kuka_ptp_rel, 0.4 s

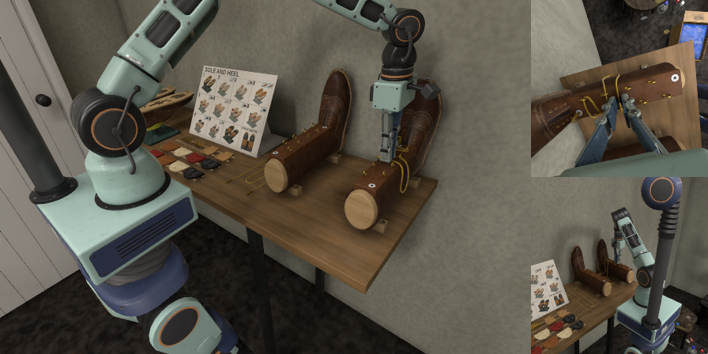R joints 11 47 -37 79 28 61 39, 522 -332 164, 1 -4 -100, -100 0 -1, 13. Torso joints 437. Base. Camera -147 -558 534, 60 59 -54, 66 -75 -8

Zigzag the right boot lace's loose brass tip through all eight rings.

PTP_REL {A1 1.52, A2 -0.67, A3 0.37, A4 -2.26, A5 0.09, A6 3.71, A7 -0.32}
GRIP(13.0)
